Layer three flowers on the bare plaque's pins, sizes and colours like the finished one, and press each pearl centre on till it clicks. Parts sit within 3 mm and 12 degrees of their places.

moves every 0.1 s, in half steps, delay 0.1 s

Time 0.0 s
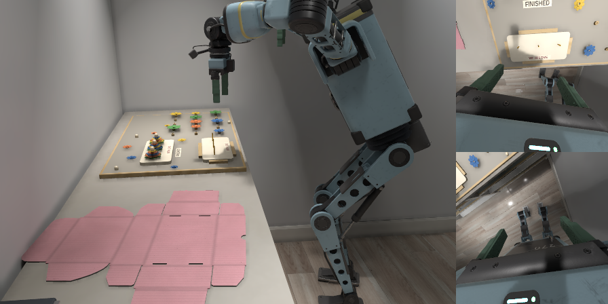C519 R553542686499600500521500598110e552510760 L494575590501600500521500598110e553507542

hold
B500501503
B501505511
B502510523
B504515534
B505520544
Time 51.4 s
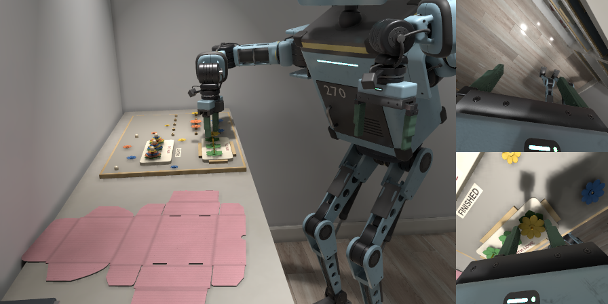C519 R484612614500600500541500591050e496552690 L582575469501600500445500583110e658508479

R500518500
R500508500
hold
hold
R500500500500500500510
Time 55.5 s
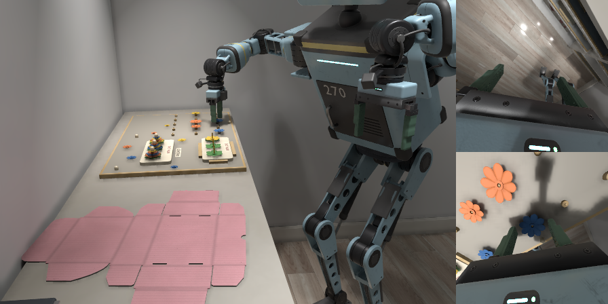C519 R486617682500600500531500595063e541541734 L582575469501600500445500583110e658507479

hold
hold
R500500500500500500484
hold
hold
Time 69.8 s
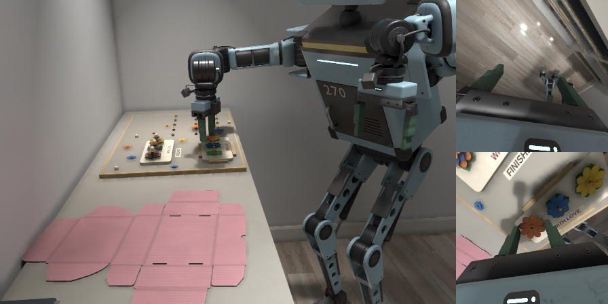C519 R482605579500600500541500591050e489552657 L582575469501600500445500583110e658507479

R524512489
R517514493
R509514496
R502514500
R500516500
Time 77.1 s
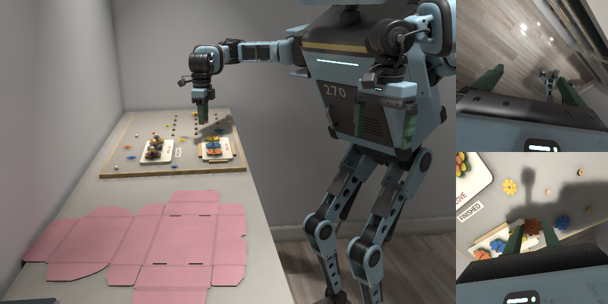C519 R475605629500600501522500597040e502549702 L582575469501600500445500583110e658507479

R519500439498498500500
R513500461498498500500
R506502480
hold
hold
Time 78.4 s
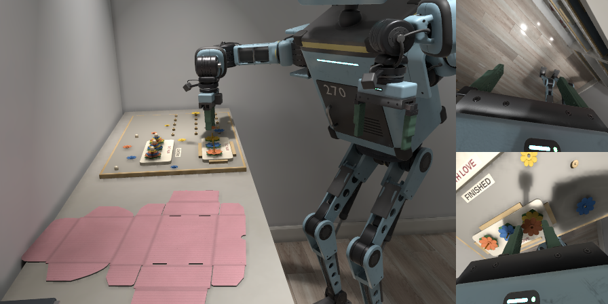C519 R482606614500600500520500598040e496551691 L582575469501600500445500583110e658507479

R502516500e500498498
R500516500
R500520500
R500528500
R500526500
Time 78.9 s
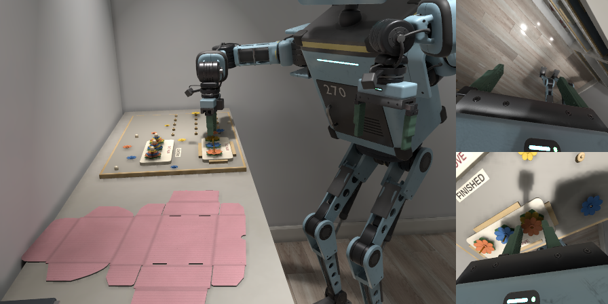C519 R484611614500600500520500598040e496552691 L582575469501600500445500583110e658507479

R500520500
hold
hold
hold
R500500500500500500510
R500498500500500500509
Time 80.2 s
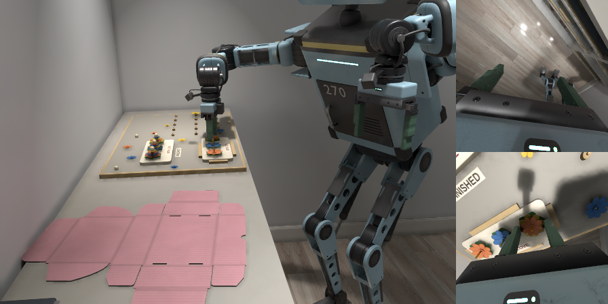C519 R484614614500600500520500598049e496553690 L582575469501600500445500583110e658507479

R491456538
R484472574
R478488596500502500500
R477500602502504500500
R477506602
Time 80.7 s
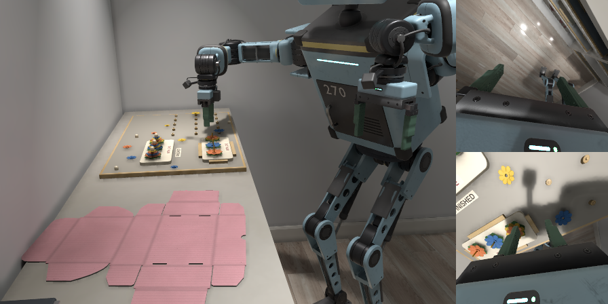C519 R480606630500600500521500598052e503549702 L582575469501600500445500583110e658507479

R477506602500504500500
R477504602
R478504604500504500500
R475506603500504500500
R477506602500504500500
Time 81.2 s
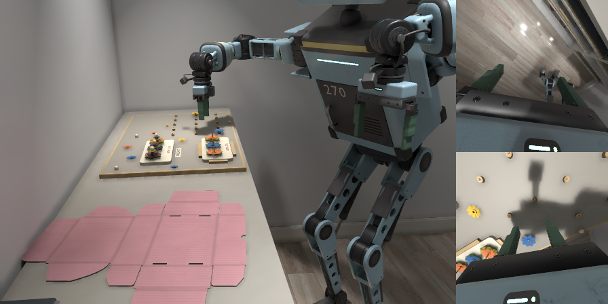C519 R474608659500600499524500597052e518546720 L582575469501600500445500583110e658507479

R477504602500504500500
R477504602502504502500e543494530
R475506603502504502500e540496525
R475504603500504500500e533500520
R477504602500504500500e527498515
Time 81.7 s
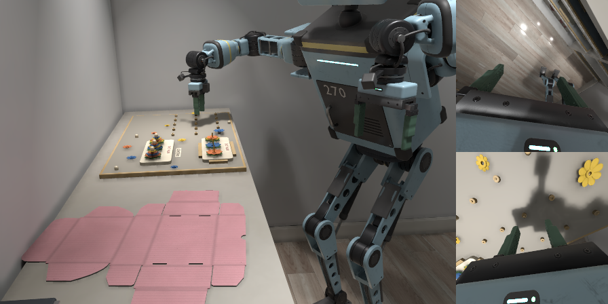C519 R467609687500600500527500596052e530543729 L582574469501600500445500583110e658508479

R477506602500504500500
R479506598
R479504590
R483504571500502502500
R489502547
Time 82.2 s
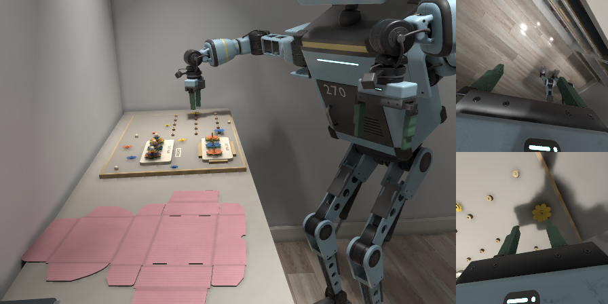C519 R461610713500600499530500596052e535542732 L582575469501600500445500583110e658507479

R494500524
R497500507502500500500
hold
hold
hold
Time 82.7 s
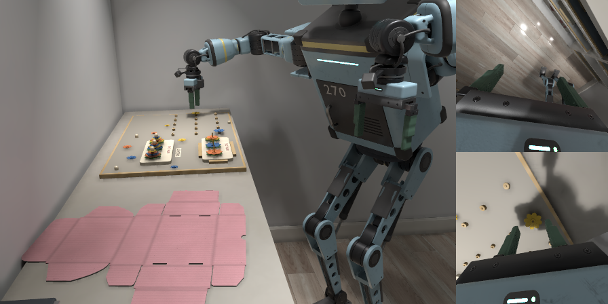C519 R460611718500600500530500595052e535542731 L582575469501600500445500583110e658507479

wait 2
R502514502
R503526504
R503530504
R500526500
R500520500
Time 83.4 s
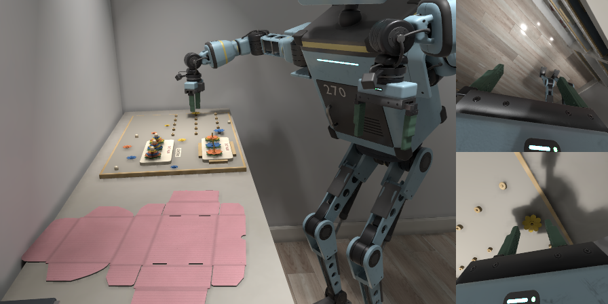C519 R460615718500600500530500595052e535542731 L582575469501600500445500583110e658507479

R500512500
R500506500
hold
hold
R500500500500500500485
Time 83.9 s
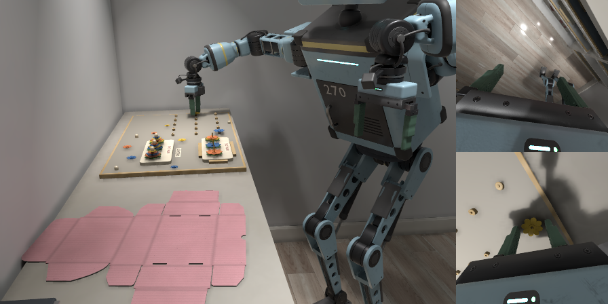C519 R461618718500600500530500595052e534542731 L582575469501600500445500583110e658507479

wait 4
R500500500500500500496
hold
hold
R500484500
R501466496
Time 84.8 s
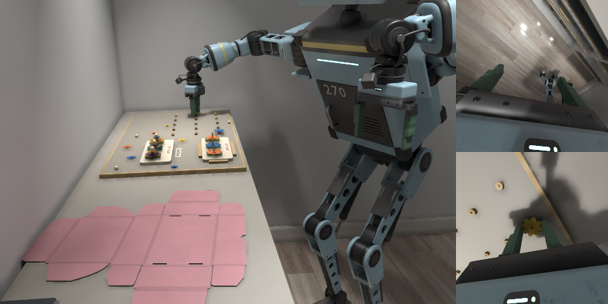C519 R461618718500600500530500595040e534542731 L582575469501600500445500583110e658507479

R504450477
R509444451
R512456426500498500500e500502500
R516474407e491506496
R517488399500498498500e480506490
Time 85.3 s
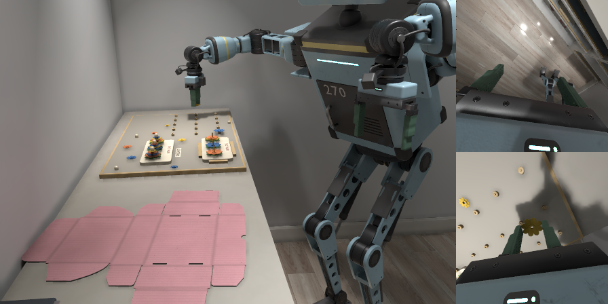C519 R463606706499600500530500596040e536541732 L582575469501600500445500583110e658507479

R516496397500496498500e473508487
R518500396
R516500397500498500500
R517502399500496500500
R516502397
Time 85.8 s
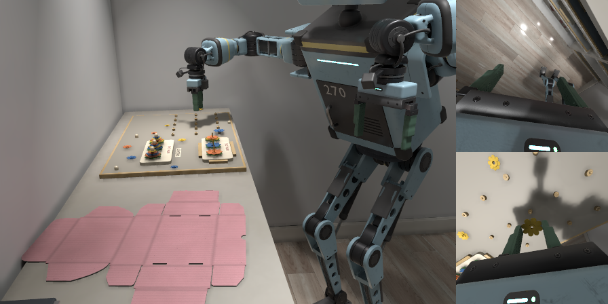C519 R467605680500600501528500596040e528543728 L582575469501600500445500583110e658507479

R518500396
R518500396500496500500
R516500397
R516500397498496498500
R516500397498496498500e446506441
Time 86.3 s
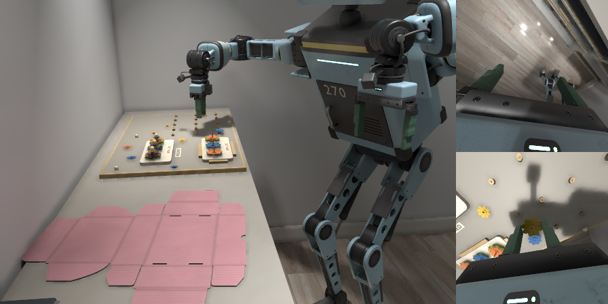C519 R472605652500600501525499597040e514547717 L582575469501600500445500583110e658507479

R516502397
R516500397500498500500
R519502398500496500500
R517500399
R516500397500498500500
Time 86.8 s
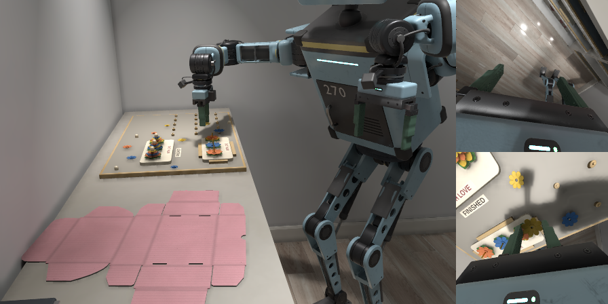C519 R477605621500600500521500598040e500550698 L582575469501600500445500583110e658507479

R515500401500498500500
R515498409e472498420
R511498431498498500500e482496438
R507500454
R504500477
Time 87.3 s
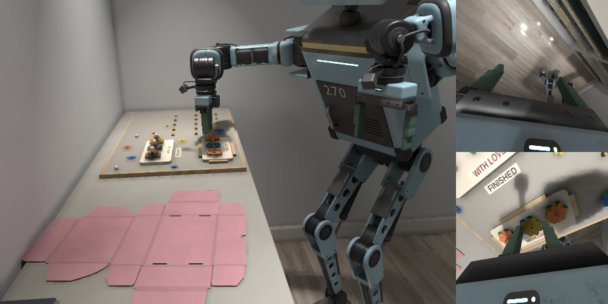C519 R481605599500600500520500598040e491551676 L582575469501600500445500583110e658508479

hold
R500500500
hold
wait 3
R514506499
R526510497
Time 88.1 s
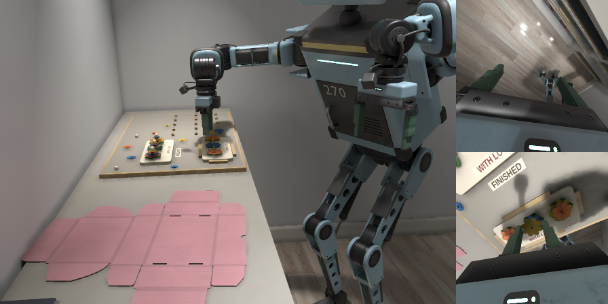C519 R481605596500600500520500598040e491551673 L582575469501600500445500583110e658507479

R520514496
R509516496
R504516499
R500516500
R500522500
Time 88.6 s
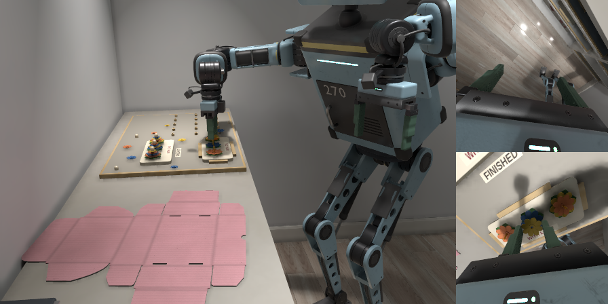C519 R485609595500600500520500598040e491553673 L582575469501600500445500583110e658507479

R500528500
R500526500
R500520500
R500510500
hold
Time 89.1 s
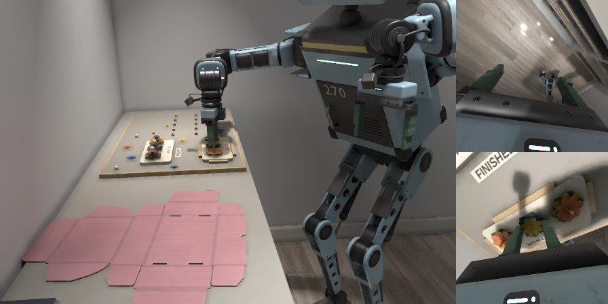C519 R485615595500600500519500598040e491556673 L582575469501600500445500583110e658507479

hold
R498500500500500500510
R498498500500500500509
hold
hold
hold
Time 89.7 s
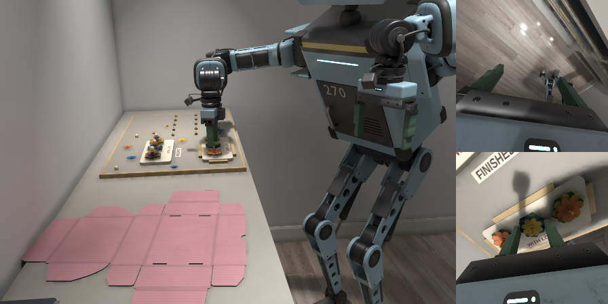C519 R485614595500600500519500598049e491556673 L582575469501600500445500583110e658507479

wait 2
R500476502
R502454510500500500503
R505460544500502500500
R508480582500504500500
R508496602500506500500
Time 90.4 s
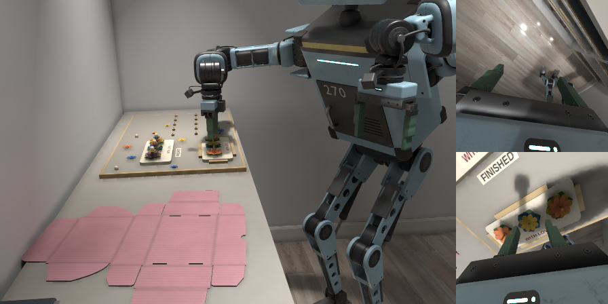C519 R485608599500600500520500598052e492553677 L582575469501600500445500583110e658507479

R509506608500508500500
R509510608502508500500
R509512608502508500500
R508510604500508500500
R509510598500508500500
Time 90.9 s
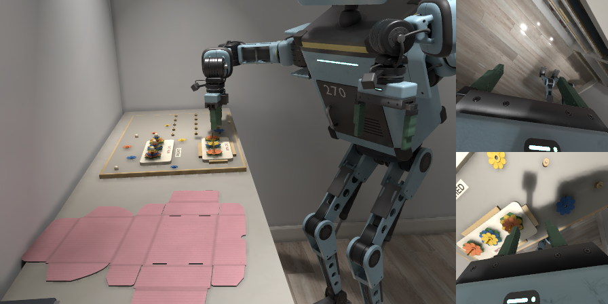C519 R488609628500600500527500596052e504551704 L582575469501600500445500583110e658507479

R507508576
R504506552
R501502524
R502500508
hold
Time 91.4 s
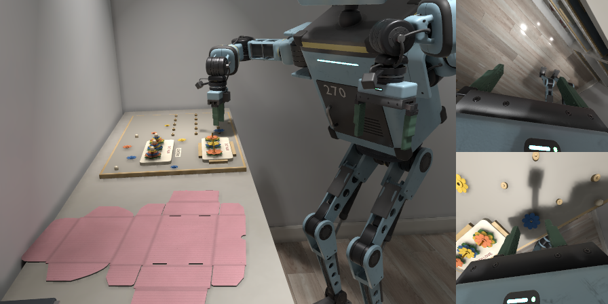C519 R489611646500600500530501595052e516547719 L582575469501600500445500583110e658507479

R500500500
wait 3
R499514496
R499526494500502500500
R499530496
R498526498500500500500
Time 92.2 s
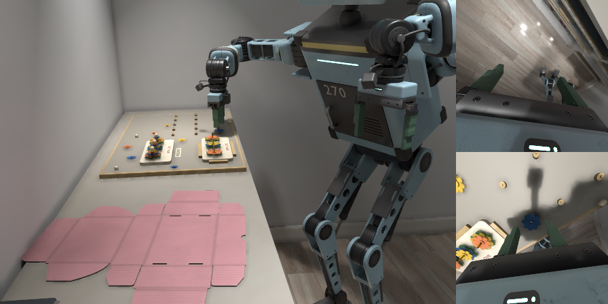C519 R489613646500600500531500595052e516548718 L582575469501600500445500583110e658507479

R500520500
R500512500
R500506500
hold
hold
